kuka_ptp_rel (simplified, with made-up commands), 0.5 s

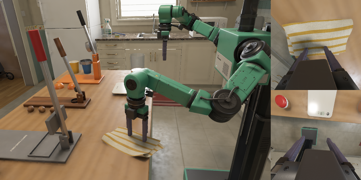R joints 114 50 -85 119 115 -102 73, 399 -132 220, 0 0 -100, 0 -100 0, 80. L joints 44 42 -33 87 55 -107 85, 512 318 15, 0 0 -100, 88 -47 0, 58. Torso joints 778. Camera 445 932 485, 10 -91 -41, -99 -10 -2

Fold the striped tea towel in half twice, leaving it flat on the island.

R: PTP_REL {A1 0.02, A2 -0.02, A3 0.01, A4 0.03, A5 0.02, A6 0.00, A7 0.05}
L: PTP_REL {A1 -0.37, A2 0.90, A3 0.09, A4 0.58, A5 0.74, A6 -0.05, A7 -2.98}
L: GRIP(58.2)
